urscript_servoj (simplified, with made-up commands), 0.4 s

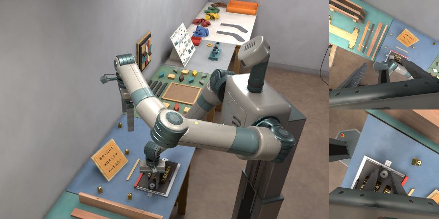R joints 16 22 -38 114 -151 110 151, 447 -156 37, 0 0 -100, 97 -26 0, 41. L joints 107 1 -80 78 105 -103 81, 569 -103 544, 0 0 -100, 0 -100 0, 128. Torso joints 934. Base. Camera 729 989 1359, -23 -79 -57, -96 26 3
right: servoj([0.2783, 0.3799, -0.6700, 1.9821, -2.6430, 1.9264, 2.6386])
right: rq_move(173)
left: servoj([1.8648, 0.0157, -1.3916, 1.3641, 1.8264, -1.8051, 1.4052])
left: rq_move(0)
set_torso([0.934])
set_base([0.000, 0.000, 0.0000])

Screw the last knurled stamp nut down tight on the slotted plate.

right: servoj([0.3943, 0.4876, -0.8557, 1.9748, -2.5071, 1.8224, 2.4349])
left: servoj([1.8631, 0.0154, -1.3928, 1.3641, 1.8252, -1.8039, 1.4048])
set_torso([0.935])
set_base([0.000, 0.000, -0.0002])
